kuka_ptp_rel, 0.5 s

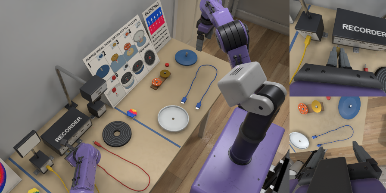R joints 148 6 -52 88 46 -82 -34, 420 -565 250, 0 0 -100, 0 -100 0, 94. L joints 103 36 52 92 35 46 72, 674 183 49, 70 -4 -71, -6 -100 0, 12. Torso joints 724. Base. Camera 61 468 1172, 36 -51 -78, -84 -55 -2

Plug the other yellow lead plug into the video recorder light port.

R: PTP_REL {A1 -0.09, A2 0.04, A3 0.04, A4 -0.11, A5 0.02, A6 -0.03, A7 0.07}
L: PTP_REL {A1 -1.32, A2 -2.47, A3 0.68, A4 -5.25, A5 3.21, A6 -1.97, A7 -2.02}
L: GRIP(0.0)
